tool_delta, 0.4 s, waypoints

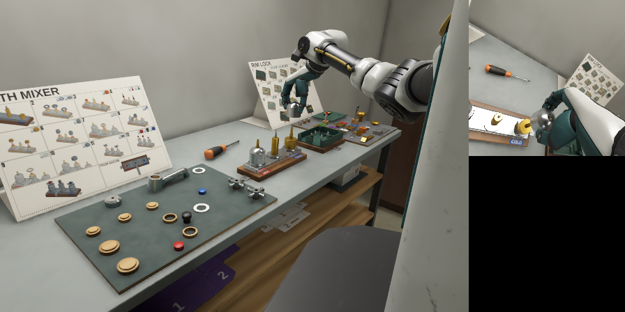R 195 256 999, 0 100 0, -51 0 86, 41, tips 15 19 124, 24 74 125, 6 75 125, -10 43 56, -22 42 51. Base. Camera 434, 1 39 92, 100 -2 0

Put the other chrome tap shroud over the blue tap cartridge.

R500501551500500500486t501511498i499494499m500494499r500500500l501499501 B500500500
